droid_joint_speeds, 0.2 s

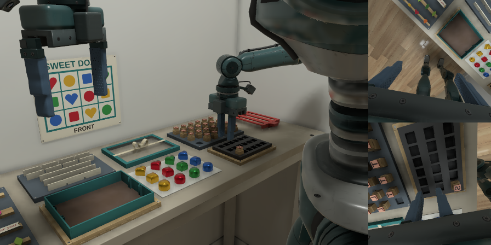R joints -22 60 -6 121 50 -81 -31, 274 -362 62, 1 1 -100, -87 49 0, 27. L joints 88 47 -83 120 -89 95 -107, 384 162 296, 0 0 -100, 0 -100 0, 110. Torso joints 507. Base. Camera 91 515 398, 32 -89 -32, -94 -34 -1

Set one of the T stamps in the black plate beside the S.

[0.87, -0.08, -0.30, -0.80, 0.25, -0.15, -0.53, 0.76, 0.00, 0.00, 0.00, 0.00, 0.00, 0.00, 0.00, 0.00, 0.000, 0.000, 0.000, 0.00]
